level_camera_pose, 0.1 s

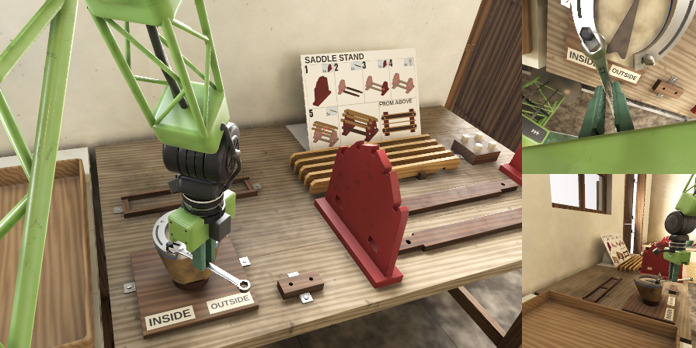R -62 562 513, 0 100 0, 56 0 83, 13. Base. Camera 692, 4 57 82, 100 -7 0
R485640378500600500556500583013 B500500500

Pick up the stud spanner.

R490634380500600500560500580000
